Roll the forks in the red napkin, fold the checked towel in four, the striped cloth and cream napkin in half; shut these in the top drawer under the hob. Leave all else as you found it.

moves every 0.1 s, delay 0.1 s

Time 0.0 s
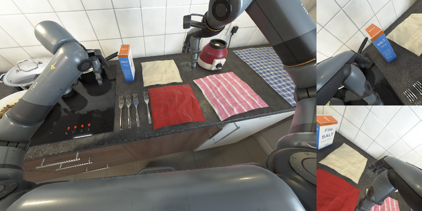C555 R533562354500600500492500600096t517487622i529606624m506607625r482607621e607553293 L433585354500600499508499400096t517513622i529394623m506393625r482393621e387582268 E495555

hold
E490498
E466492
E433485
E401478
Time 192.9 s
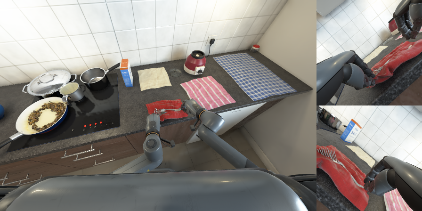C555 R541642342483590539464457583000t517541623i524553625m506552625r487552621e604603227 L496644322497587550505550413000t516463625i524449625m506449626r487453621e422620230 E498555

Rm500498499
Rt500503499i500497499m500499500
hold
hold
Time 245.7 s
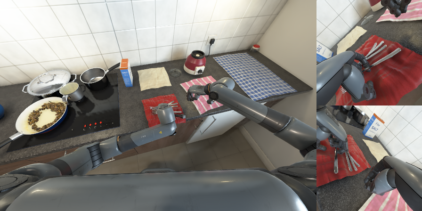C555 R553636357494600506426491567000t516543623i524553625m506552625r487551621e618579262 L511655337500600500507500400012t517474607i526434609m506456575r487460567e433615269 E498555

hold
L499500502i500500499
L498501504
L498501505
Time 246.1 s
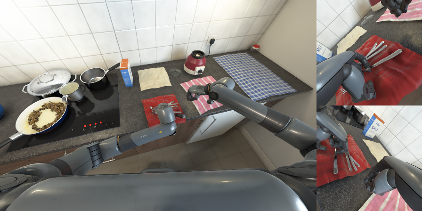C555 R553636357494600506426491567000t516543623i524553625m506552625r487551621e618579262 L510655338500600500507500400012t517474607i526434609m506456575r487460567e433615269 E498555

L498500505
L499499505
L499499505t500502500i500498500
L499497504
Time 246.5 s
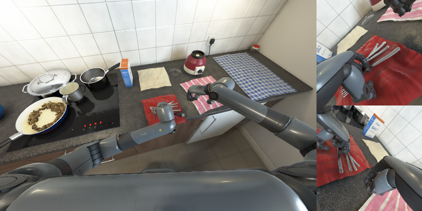C555 R553636357494600506426491567000t516543623i524553625m506552625r487551621e618579262 L510656340500600500507500400012t517474607i526434609m506456575r487460567e433614270 E498555

L499494504500499500500t500503500i500497500
L500490505500497500500t500503500i500497500
L501488505500496500500i500497500
L503489505500495500500t500503500i500497500e508497508
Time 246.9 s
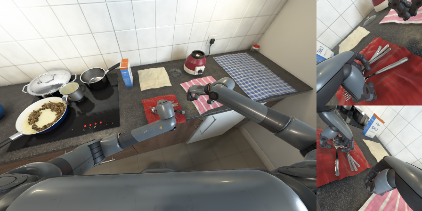C555 R553636357494600506426491567000t516543623i524553625m506552625r487551621e618579262 L510652342500600500511500401017t517477607i526430609m506456575r487460567e435613271 E498555

L504491506500494500500i500497500
L505494508500493500500t500504500i500497500
L506497509500492500500
L508499510500493500500t500504500i500497500
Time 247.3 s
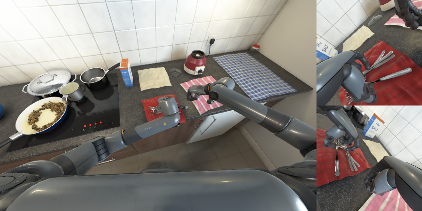C555 R553636357494600506426491567000t516543623i524553625m506552625r487551621e618579262 L512649345500600500520500402022t517480607i526427609m506456575r487460567e438612274 E498555

L510499510500493501500
L512499511500492500500t501503500i501496500
L511499511500493500500
L507500507500496500500
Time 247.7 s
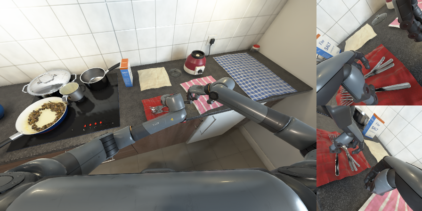C555 R553636357494600507426491567000t516543623i524553625m506552625r487551621e618579262 L517649350500600500532500405028t517484607i527423609m506456575r487460567e449610278 E498555

hold
Lt500501500
L499499500
hold
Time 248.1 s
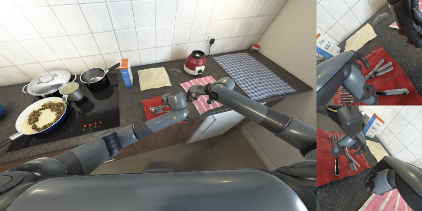C555 R553636357494600507426491567000t516543623i524553625m506552625r487551621e618579262 L517649351500600500533500406029t517485608i527422609m506456575r487460567e450610278 E498555

hold
L500502505500497500500t500498500i500501500
L500503509500493500500t500494499i499506498m500500498r500500498
L500504509500492500500t500496500i500505500m500500499r500499500
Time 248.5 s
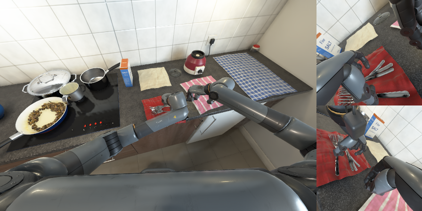C555 R553636357494600507426491567000t516543623i524553625m506552625r487551621e618579262 L517649353500600500536500407028t517484608i527423609m506456575r487460567e451609279 E498555

L499505507500493500500t500495499i500505499m500500499r500500499
L500505505500493500500t500500501i500501501m500500501r500500501e506495505
L500504504501493500500t500499500i500502500e505494507
L500504502501495500500t500492498i499510497m500500498r500500499e501495506
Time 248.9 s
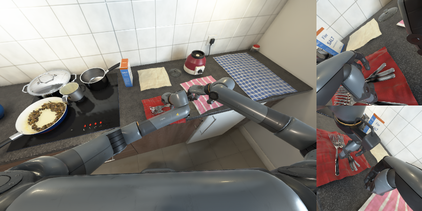C555 R553636357494600507426491567000t516543623i524553625m506552625r487551621e618579262 L517652356500600500548500412021t517480608i526428608m506456575r487460566e455607281 E498555

L499505501t500499500i500501500m500500501r500500501e499497504
L499506500t500493499i499506499m500500499r500500499e498499502
L500506500t500503501i501496502m500500501r500500501
L500506500
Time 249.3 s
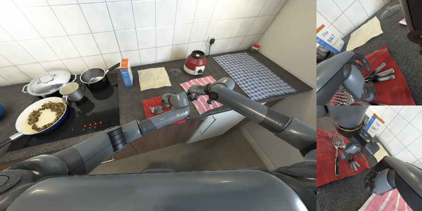C555 R553636357494600506426491567000t516543623i524553625m506552625r487551621e618579262 L517654356500600500549501413013t517474607i526434607m506456574r487460566e455606282 E498555

L500506500
hold
hold
hold
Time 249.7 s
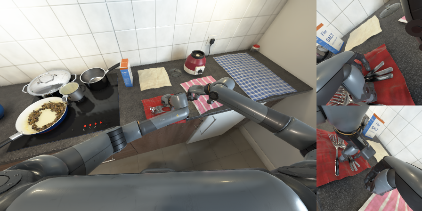C555 R553636357494600506426491567000t516543623i524553625m506552625r487551621e618579262 L517656356500600501549501413018t517478607i526430609m506456575r487460567e455606282 E498555

L500500498t500499500i500501500
L500500497t500497499i500503499m500500499r500500498
L500500497t500496500i500504500m500500501r500500501
L500500498t500498500i500502500m500500499r500500499
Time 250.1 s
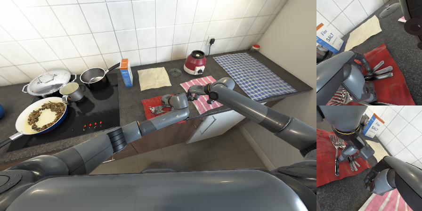C555 R553636357494600506426491567000t516543623i524553625m506552625r487551621e618579262 L517656355500600501549500413016t517476607i526432608m506456574r487460566e455606281 E498555

L500500498t500496499i500503499m500500497r500500498
L501500498t501495499i500505498
Lt500495499m500500497r500500497
L500500499t500496499i500504499m500500497r500500497
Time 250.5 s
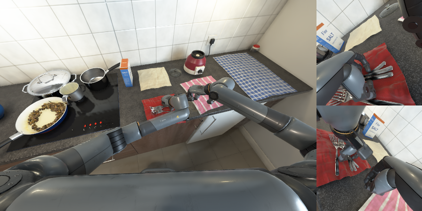C555 R553636357494600506426491567000t516543623i524553625m506552625r487551621e618579262 L518656354500600501549501413009t518472606i526436607m506456572r487460564e455607281 E498555

L500500499t500499500i500501500m500500497r500500497
L500500499t500498500i500502500m500500497r500500497
Lt500497500i500503500m500500497r500500497
L500500499t500496499i500504499m500500497
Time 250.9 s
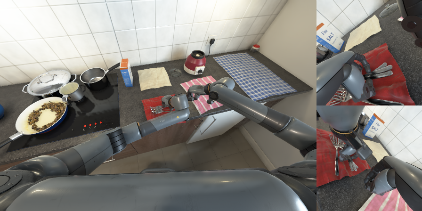C555 R553636357494600506426491567000t516543623i524553625m506552625r487551621e618579262 L518656354500600501549501413005t518469606i525438607m506456568r487460560e455607281 E498555

Lt500496499i499504499m500500497r500499498
Li500505499m500500497r500499498
Lt501498500i500503500m500499498
Lm500499501r500499500
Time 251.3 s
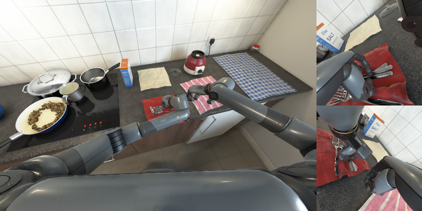C555 R553636357494600506426491567000t516543623i524553625m506552625r487551621e618579262 L518656354500600501549501413004t517468606i525439608m506456564r487459558e455607281 E498555

Lm500500502r500499502
Lt500497499i500503499m500500503r500500502
hold
Lm500500501
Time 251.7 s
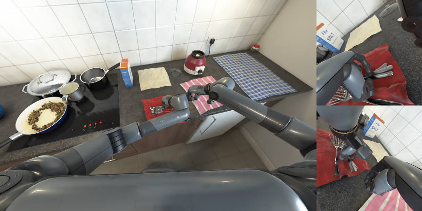C555 R553636357494600507426491567000t516543623i524553625m506552625r487551621e618579262 L518656354500600501549501413004t517468607i525439608m506456566r487458559e455607281 E498555

hold
Lr500500501
Lm500500501
hold
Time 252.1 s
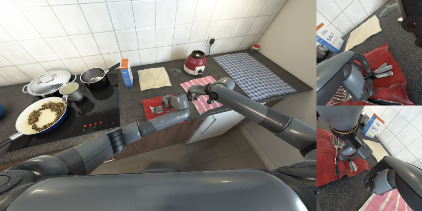C555 R553636357494600507426491567000t516543623i524553625m506552625r487551621e618579262 L518656354500600501549501413004t517468607i525439608m506456567r487459560e455607281 E498555

hold
hold
hold
hold
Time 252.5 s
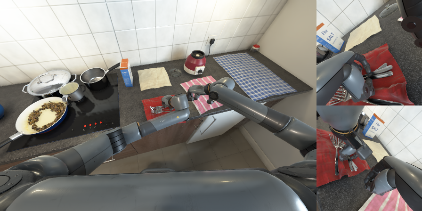C555 R553636357494600507426491567000t516543623i524553625m506552625r487551621e618579262 L518656354500600501549501413004t517468607i525439608m506455568r487458560e455607281 E498555

hold
hold
hold
hold
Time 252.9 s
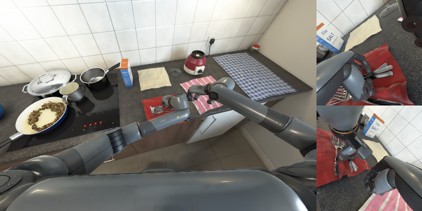C555 R553636357494600507426491567000t516543623i524553625m506552625r487551621e618579262 L518656354500600501549501413004t517468607i525439608m506455568r487458560e455607281 E498555

hold
hold
hold
hold
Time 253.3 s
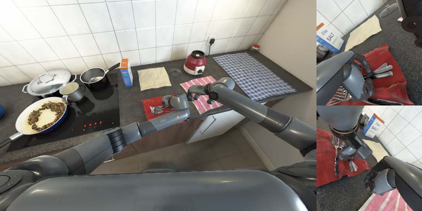C555 R553636357494600507426491567000t516543623i524553625m506552625r487551621e618579262 L518656354500600501549501413004t517468607i525439608m506455568r487458560e455607281 E498555

hold
hold
hold
hold
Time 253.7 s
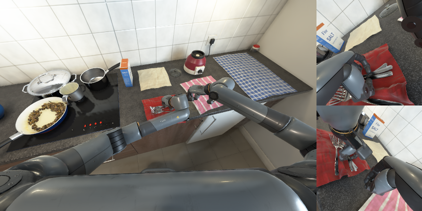C555 R553636357494600507426491567000t516543623i524553625m506552625r487551621e618579262 L518656354500600501549501413004t517468607i525439608m506455568r487458560e455607281 E498555

hold
hold
hold
hold
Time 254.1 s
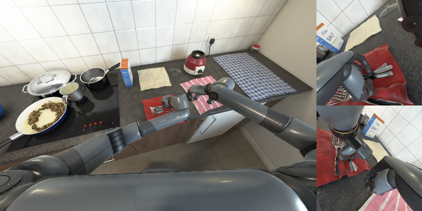C555 R553636357494600507426491567000t516543623i524553625m506552625r487551621e618579262 L518656354500600501549501413004t517468607i525439608m506455568r487458560e455607281 E498555

hold
hold
hold
hold
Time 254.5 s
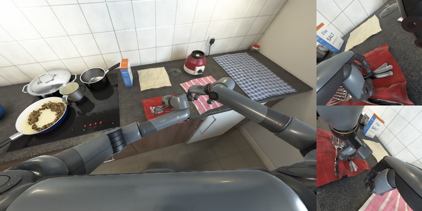C555 R553636357494600507426491567000t516543623i524553625m506552625r487551621e618579262 L518656354500600501549501413004t517468607i525439608m506455568r487458560e455607281 E498555

hold
hold
hold
hold
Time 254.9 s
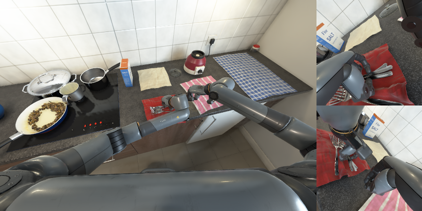C555 R553636357494600507426491567000t516543623i524553625m506552625r487551621e618579262 L518656354500600501549501413004t517468607i525439608m506455568r487458560e455607281 E498555

hold
hold
hold
hold
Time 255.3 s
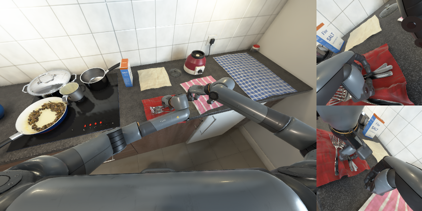C555 R553636357494600507426491567000t516543623i524553625m506552625r487551621e618579262 L518656354500600501549501413004t517468607i525439608m506455568r487458560e455607281 E498555

hold
hold
hold
hold
